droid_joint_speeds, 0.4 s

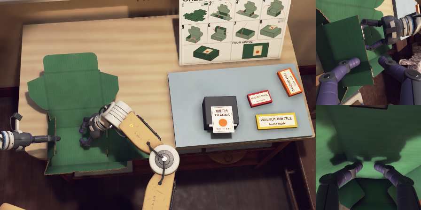R joints 104 20 -91 70 -63 29 -35, 498 -56 18, -4 60 -80, -100 -7 -1, 20, tips 0 -19 146, 0 18 147. L joints 129 32 -105 108 -35 17 -90, 445 22 147, 21 -69 -69, -15 -72 68, 33, tips 0 26 146, 0 -24 146. Torso joints 275. Base. Camera 65 -317 1389, 37 -2 -93, -3 -100 1

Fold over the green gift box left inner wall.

[0.00, 0.00, 0.00, 0.00, 0.00, 0.00, 0.00, 0.68, 0.000, 0.000, 0.000, 0.000, 0.000, 0.000, -0.19, -0.31, 0.00, -0.12, 0.07, -0.24, 0.04, 0.73, 0.000, 0.000, 0.000, 0.000, -0.004, 0.001, 0.000, 0.000, 0.000, 0.000]
